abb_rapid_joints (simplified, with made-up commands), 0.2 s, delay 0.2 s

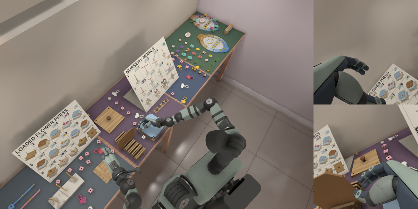R joints 86 27 62 96 -13 20 0, 559 82 111, 3 97 -24, 98 -8 -19, 13, tips 13 26 104, 20 52 105, 5 52 105, -8 34 55. L joints 156 101 83 139 72 15 -54, 421 369 386, 71 0 -71, -71 -1 -71, 63, tips 12 -1 105, 20 -77 105, 5 -77 106, -8 -34 55. Torso joints 673. Base. Camera 29 432 1407, 40 -36 -84, -62 -78 4
T_ROB_R: MoveAbsJ [86.3,26.7,61.6,95.9,-13.0,19.8,-0.4], v10, fine, tool0;
T_ROB_R: g_MoveTo 13.2;
T_ROB_R: Set_thumb [13.0,26.2,104.1];
T_ROB_R: Set_index [20.1,52.1,105.4];
T_ROB_R: Set_middle [4.9,51.8,104.8];
T_ROB_R: Set_ring [-8.2,33.8,55.4];
T_ROB_L: MoveAbsJ [156.3,101.4,82.8,139.2,72.5,15.1,-54.5], v10, fine, tool0;
T_ROB_L: g_MoveTo 63.0;
T_ROB_L: Set_thumb [12.3,-1.5,104.6];
T_ROB_L: Set_index [19.9,-77.0,105.5];
T_ROB_L: Set_middle [5.4,-77.2,105.6];
T_ROB_L: Set_ring [-8.1,-33.5,55.4];
Set_torso [673.0];
Set_base [0.0,0.0,0.0];

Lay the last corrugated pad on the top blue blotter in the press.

T_ROB_R: MoveAbsJ [87.5,21.5,58.8,85.9,-16.4,9.1,-9.7], v200, fine, tool0;
T_ROB_R: g_MoveTo 13.3;
T_ROB_R: Set_thumb [13.1,26.5,104.1];
T_ROB_R: Set_index [20.4,52.2,105.4];
T_ROB_R: Set_middle [4.9,51.8,104.7];
T_ROB_R: Set_ring [-8.2,33.8,55.0];
T_ROB_L: MoveAbsJ [156.4,101.4,82.9,139.3,72.6,15.1,-54.3], v10, fine, tool0;
T_ROB_L: g_MoveTo 63.3;
T_ROB_L: Set_thumb [12.5,-1.3,104.6];
T_ROB_L: Set_index [19.9,-76.5,105.4];
T_ROB_L: Set_middle [5.4,-77.4,105.6];
T_ROB_L: Set_ring [-8.1,-33.5,55.5];
